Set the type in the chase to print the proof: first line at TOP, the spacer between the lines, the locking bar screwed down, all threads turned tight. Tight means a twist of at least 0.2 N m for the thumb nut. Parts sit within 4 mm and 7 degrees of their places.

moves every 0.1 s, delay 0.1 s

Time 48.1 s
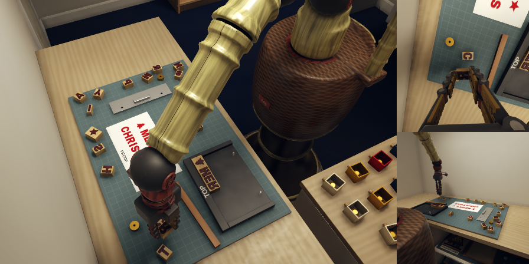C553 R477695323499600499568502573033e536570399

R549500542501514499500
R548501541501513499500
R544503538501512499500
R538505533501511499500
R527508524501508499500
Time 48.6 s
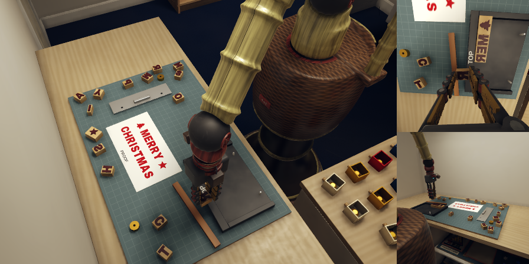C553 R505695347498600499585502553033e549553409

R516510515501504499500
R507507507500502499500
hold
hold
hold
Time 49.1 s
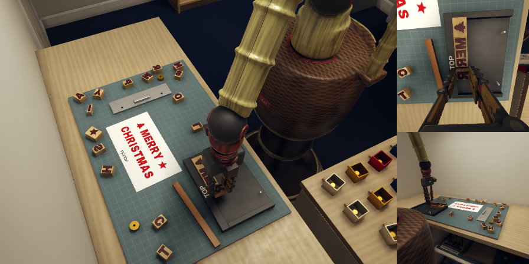C553 R513699353499600499589501546033e552551411

hold
hold
R501504501
R501510501501500500500
R501513501
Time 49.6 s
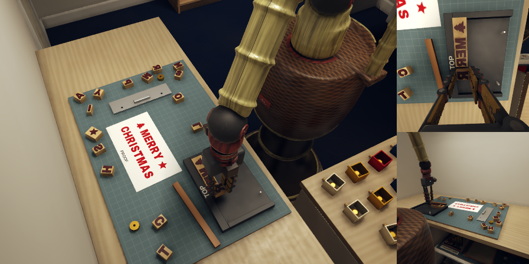C553 R513700353499600499589501546033e552551411

R500510501
R499507502
R498504502
R498501502
R498499502499500500510
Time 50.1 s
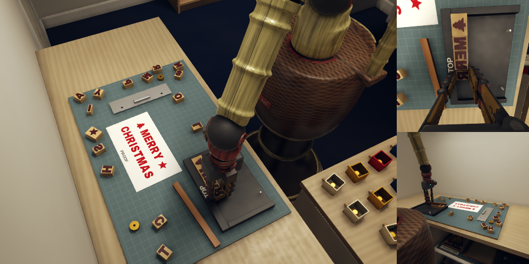C553 R513706354499600500589500546033e550555408

R498498502499500500507
hold
hold
hold
hold
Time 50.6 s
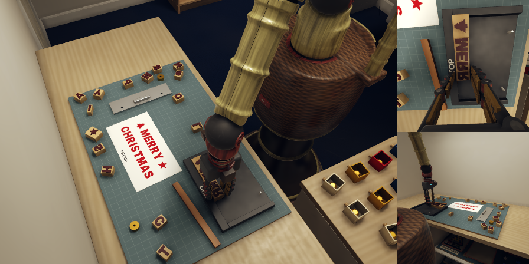C553 R512706354500600500589501546043e550555409

hold
hold
R501491501
R500484502500500500504
R496483506500499500500
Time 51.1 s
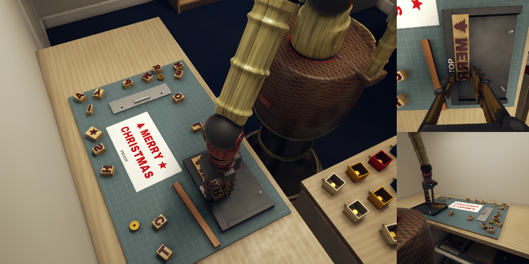C553 R512705354500600500589501546040e550554409

R490487512500497500500
R480490520500495500500
R471492529500493500500
R464494538500491500500
R459494542500489500500
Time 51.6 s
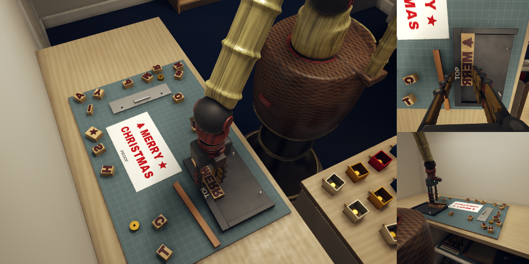C553 R504699361499600500586501552044e547550415

R457495543500489500500
R456495543501489500500
R456496543501489501500
R456496543500489501500
R457497544500489501500
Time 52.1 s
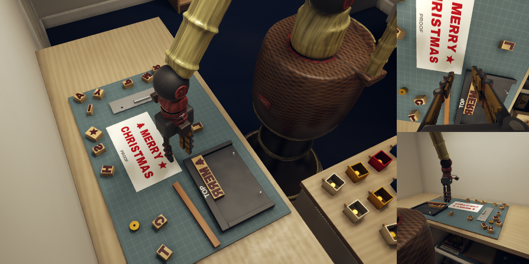C553 R481697383500600499574500568044e536550427

R456497544501489501500
R456499544501489501500
R457499544500489501500
R457500544500489501500
R456499543501489501500
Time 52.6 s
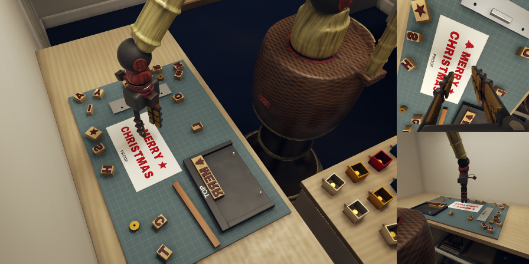C553 R460697403500600499560500580044e524553439

R457501543501489500500
R456501543500489501500
R456502543500490501500
R457501543501490501500
R458503543501489501500
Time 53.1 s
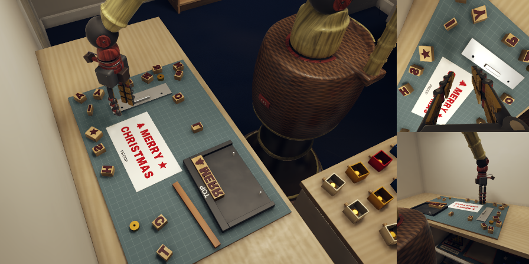C553 R434698428500600499542501591044e512561451

R458503542500489501500
R462504538500490501500
R467504532501492501500
R477505523501494501500
R487506513500496501500
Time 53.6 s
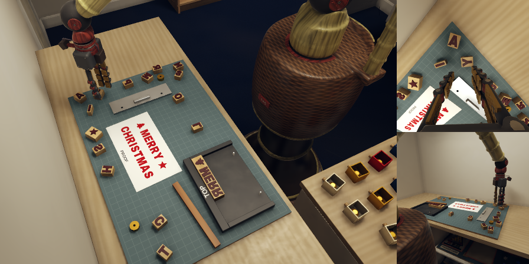C553 R412701449501600499524501597044e500574461

R495503505
hold
hold
hold
hold
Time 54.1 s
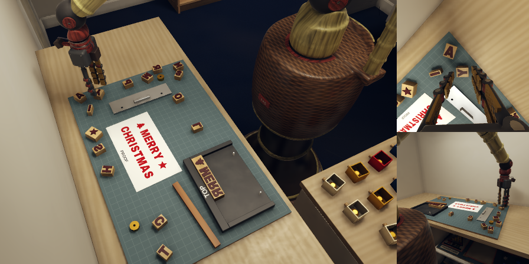C553 R408703453500600499521501598044e497577463

R501499500
R502499499
hold
hold
hold
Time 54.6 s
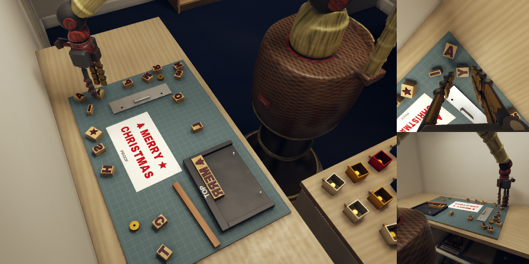C553 R409703453500600499521501598044e497577463

R501500499
R501503499
R501507499
R501509500
R502507500
R502503500
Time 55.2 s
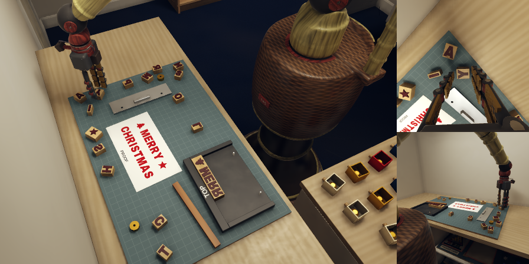C553 R408706452500600499521501598044e496580463

hold
hold
R502498500500500501486
hold
hold
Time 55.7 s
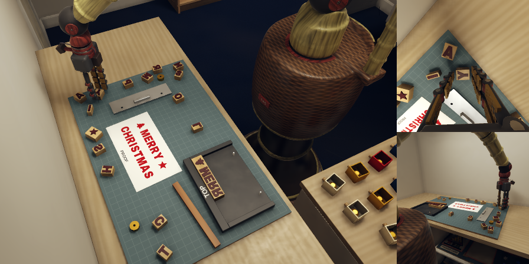C553 R408708452499600499521501598044e496580463

hold
R501499499
hold
hold
hold
